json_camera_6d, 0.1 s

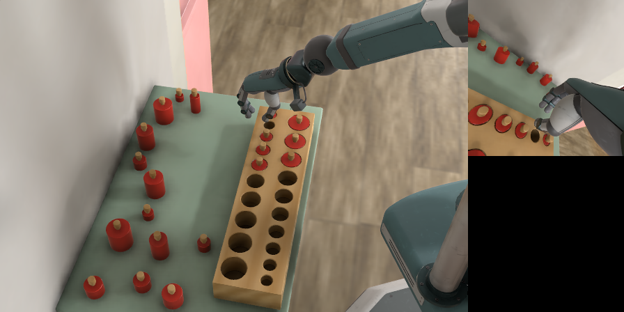R 51 -91 1347, -4 63 78, -89 -38 25, 21, tips 15 29 124, 23 65 125, 6 65 125. Base. Camera 1062, -2 -66 -75
{"arm": {"position": [0.051, -0.091, 1.347], "rotation": [-0.451, 0.683, -0.574, -0.891, -0.375, 0.254], "gripper": 0.021, "thumb": [0.015, 0.029, 0.124], "index": [0.023, 0.065, 0.125], "middle": [0.006, 0.065, 0.125]}, "base": [0.000, 0.000, 0.000]}

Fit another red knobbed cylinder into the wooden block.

{"arm": {"position": [0.015, -0.121, 1.362], "rotation": [-0.474, 0.675, -0.566, -0.879, -0.393, 0.269], "gripper": 0.021, "thumb": [0.015, 0.029, 0.124], "index": [0.023, 0.065, 0.125], "middle": [0.006, 0.064, 0.125]}, "base": [0.000, 0.000, 0.000]}
